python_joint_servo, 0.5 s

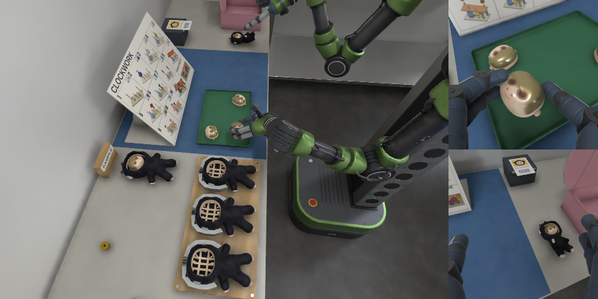R joints 18 13 139 38 -100 88, 571 -315 219, 77 -29 -57, -27 -96 13, 126, tips 0 -75 146, 12 74 147, -12 74 147. L joints 6 1 119 55 -94 50, 583 131 58, 78 -29 -56, -44 -89 -15, 41, tips 0 30 145, 12 -25 146, -12 -32 147. Torso joints 489. Camera 544 691 775, 9 -53 -84, -99 -14 -1
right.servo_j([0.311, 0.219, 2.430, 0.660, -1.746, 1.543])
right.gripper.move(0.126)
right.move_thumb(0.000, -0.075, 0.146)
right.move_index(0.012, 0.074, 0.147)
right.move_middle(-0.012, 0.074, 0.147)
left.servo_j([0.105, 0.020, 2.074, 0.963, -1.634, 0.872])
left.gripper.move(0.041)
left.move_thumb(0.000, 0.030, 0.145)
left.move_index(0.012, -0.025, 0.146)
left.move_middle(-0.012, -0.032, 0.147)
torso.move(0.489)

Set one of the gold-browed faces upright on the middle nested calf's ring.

left.servo_j([0.143, -0.004, 2.134, 0.892, -1.549, 0.970])
left.gripper.move(0.026)
left.move_thumb(0.000, 0.022, 0.144)
left.move_index(0.012, -0.023, 0.145)
left.move_middle(-0.012, -0.021, 0.145)
